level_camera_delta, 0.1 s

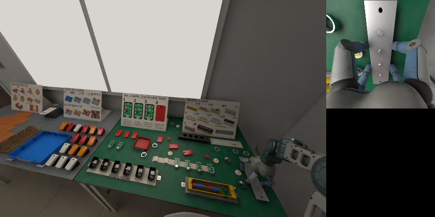R 525 692 302, 0 100 0, 58 0 -82, 80, tips 0 -49 157, 49 0 157, 0 49 157, -50 0 157. Base. Camera 712, 0 57 82, 100 0 0

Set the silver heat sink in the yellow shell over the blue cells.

R500492500500500500485t500510498i486500497m500485497r515500497
